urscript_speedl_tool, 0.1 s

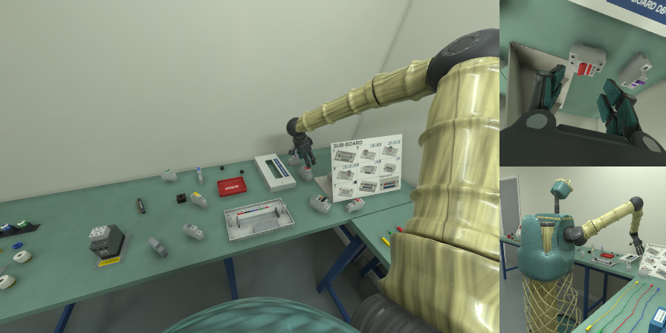R 312 535 736, 44 89 14, -27 -1 96, 68. Base. Camera 674, 0 62 78, 100 0 0

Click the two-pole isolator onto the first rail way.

speedl(in_tool([-0.003, 0.003, 0.044, 0.00, 0.02, -0.06]), a=5)
rq_move(101)
set_base([0.000, 0.000, 0.00])
